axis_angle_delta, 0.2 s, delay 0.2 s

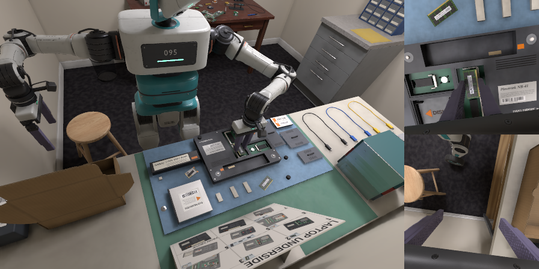R 230 -480 977, 0 0 -100, 100 9 0, 128. L 417 246 919, 0 0 -100, 9 -100 0, 29. Base. Camera 850 -126 1631, -58 25 -77, 28 95 9

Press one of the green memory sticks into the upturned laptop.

right position: 0.0 0.0 0.0
left position: 0.0 0.1 -1.0; rotation: 0.68 -0.45 0.58 0.1; gripper: 2.4
base: 0.0 0.0 0.0
